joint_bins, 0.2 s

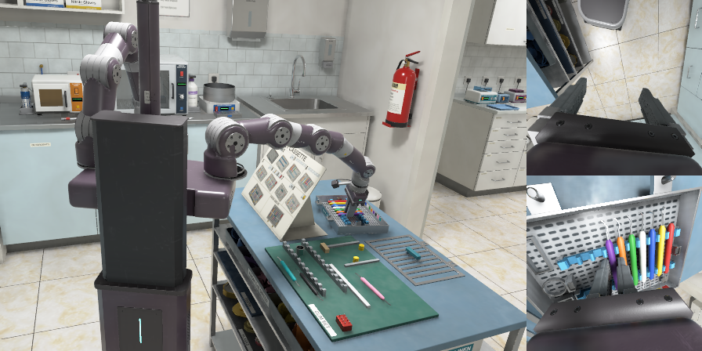R joints 58 87 4 33 22 51 5, 423 -648 34, 30 8 -95, 92 23 31, 15. L joints -7 13 32 108 0 27 7, 387 148 199, 0 0 -100, 0 100 0, 94. Torso joints 833. Base. Camera -1173 -322 776, 93 1 -36, 4 -100 7

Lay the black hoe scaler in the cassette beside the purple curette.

128 127 128 129 128 128 128 71 128 128 128 128 128 128 128 255 128 128 128 128
